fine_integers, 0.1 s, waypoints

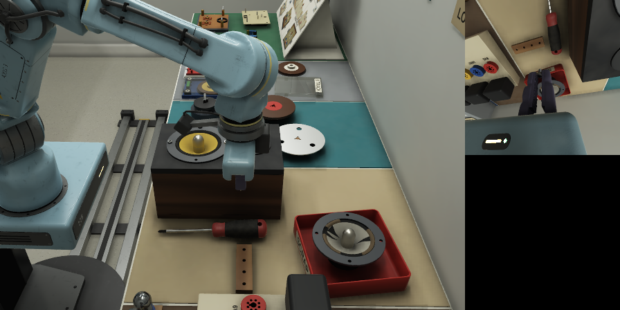R 560 -229 168, 1 0 -100, 4 100 0, 8. Base. Camera 570 -805 641, -3 80 -60, 100 4 -1
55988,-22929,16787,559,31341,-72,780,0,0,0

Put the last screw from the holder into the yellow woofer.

53464,-20444,18179,-8972,30018,-43,522,-2,54,0
